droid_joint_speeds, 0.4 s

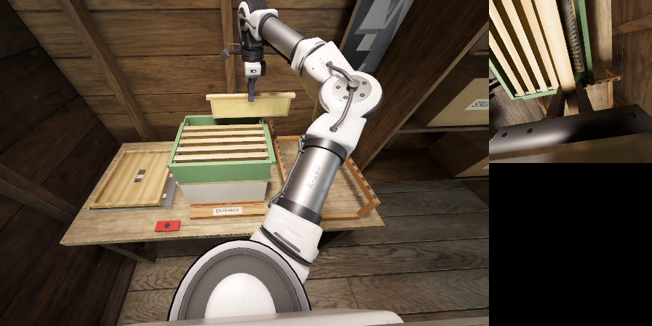R joints 42 115 -88 68 -67 101 -62, 830 -59 438, 0 0 -100, 100 0 0, 21. Torso joints 685. Base. Camera 248 -4 733, 65 -4 -76, -5 -100 0

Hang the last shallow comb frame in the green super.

[-0.47, -0.04, -0.09, -0.18, -0.04, -0.02, 0.26, 1.00, 0.000, 0.000, 0.000, 0.000]
